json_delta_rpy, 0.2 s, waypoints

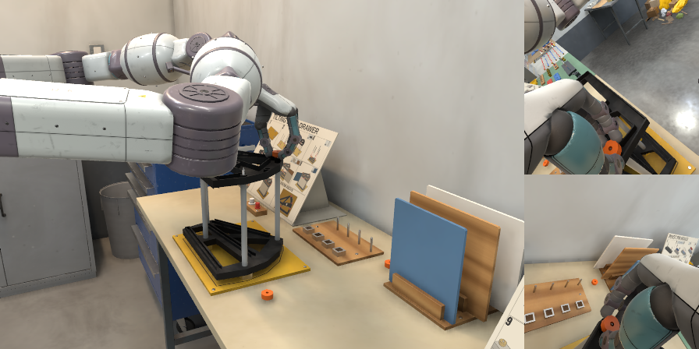R 809 -17 275, 0 1 -100, 68 -73 0, 17, tips 20 39 153, 34 76 155, 8 76 154. L 680 163 275, 0 0 -100, 27 96 0, 15, tips 22 -41 153, 34 -77 154, 9 -78 154. Base. Camera 330 -981 547, 40 87 -30, 91 -42 -1

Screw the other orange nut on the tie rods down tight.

{"right": {"position": {"x": -1.1, "y": -0.6, "z": 1.4}, "rotation": {"roll": -0.5, "pitch": 0.2, "yaw": -2.7}, "thumb": {"thumb_x": 1.1, "thumb_y": 0.1, "thumb_z": 0.0}, "index": {"index_x": -0.2, "index_y": 0.8, "index_z": -0.2}, "middle": {"middle_x": 0.0, "middle_y": 0.7, "middle_z": -0.3}}, "left": {"position": {"x": -1.0, "y": -0.8, "z": 1.7}, "rotation": {"roll": 0.3, "pitch": 0.4, "yaw": -2.5}, "thumb": {"thumb_x": 0.7, "thumb_y": -0.9, "thumb_z": -0.2}, "index": {"index_x": 0.2, "index_y": -0.3, "index_z": 0.1}, "middle": {"middle_x": 0.1, "middle_y": -0.3, "middle_z": 0.0}}, "base": {"forward": -0.1, "left": 0.0, "turn_left": 0.0}}
